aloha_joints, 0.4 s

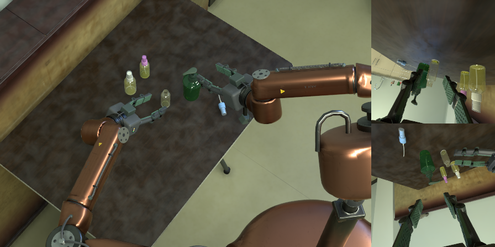R joints 125 38 -99 98 -125 46 -95, 699 131 999, 75 39 -53, -47 88 0, 61. L joints 34 72 -27 102 108 -37 -38, 714 307 821, 54 -68 -49, 78 62 -1, 58. Torso joints 264. Camera -237 411 2587, 44 -10 -89, -14 -99 4
[0.601, 1.259, -0.466, 1.781, 1.877, -0.653, -0.661, 0.42, 2.184, 0.669, -1.724, 1.714, -2.181, 0.798, -1.654, 0.44, 0.264]

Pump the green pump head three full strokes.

[0.558, 1.329, -0.399, 1.801, 1.973, -0.693, -0.702, 0.42, 2.183, 0.668, -1.725, 1.713, -2.183, 0.799, -1.652, 0.44, 0.264]
